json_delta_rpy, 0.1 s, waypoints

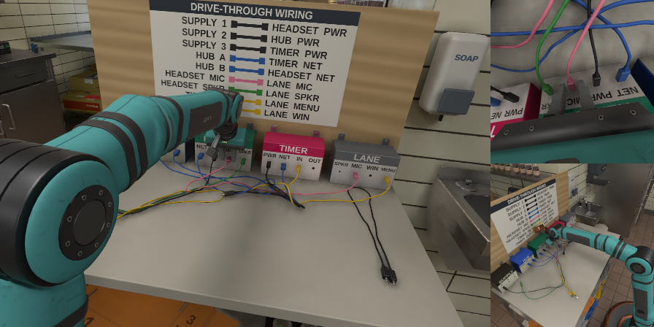R 848 -308 58, 47 -13 -87, 27 96 0, 23. Base. Camera -28 -227 490, 88 -14 -46, -12 -99 6

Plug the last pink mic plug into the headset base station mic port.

{"arm": {"position": {"x": -5.7, "y": 1.4, "z": 21.2}, "rotation": {"roll": 0.0, "pitch": 0.4, "yaw": 0.4}}, "base": {"forward": 0.1, "left": -0.1, "turn_left": 0.0}}
